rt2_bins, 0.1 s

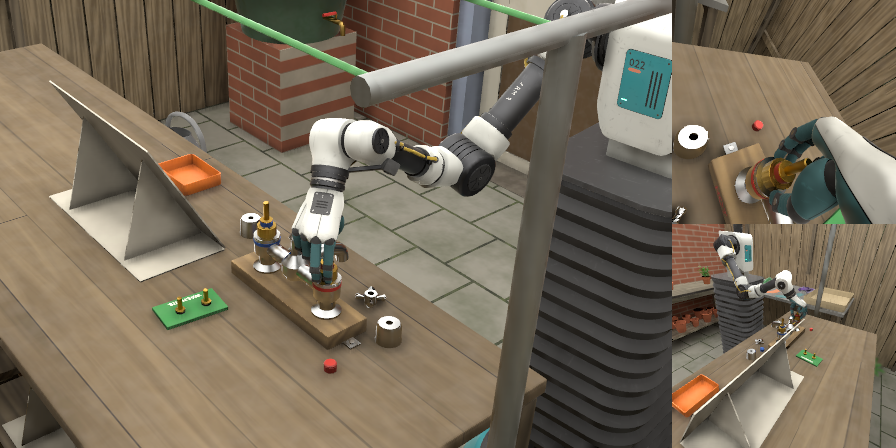R 588 -262 119, 0 -1 -100, 85 52 -1, 32, tips 10 22 124, 24 69 126, 7 69 125, -10 43 56, -22 42 51. Base. Camera 1471 616 949, -62 -60 -51, -71 71 2

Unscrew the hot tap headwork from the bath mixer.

0 128 128 128 128 128 162 213 128 133 127 128 125 127 128 126 127 128 128 127 128 128 127 128 128 128
